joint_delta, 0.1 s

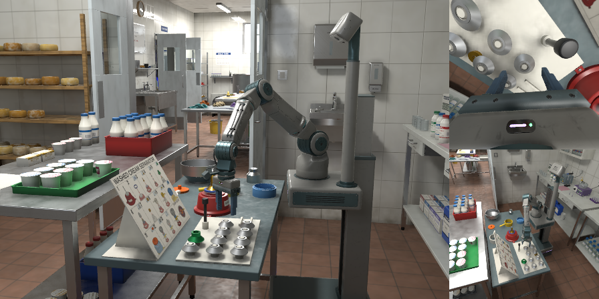R joints -33 47 29 89 -27 51 27, 409 453 89, 0 0 -100, 71 -71 0, 74. Torso joints 467. Base. Camera 229 2030 609, 11 -98 -18, -99 -12 0

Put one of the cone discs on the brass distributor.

R500502499501499496500500 B500500500
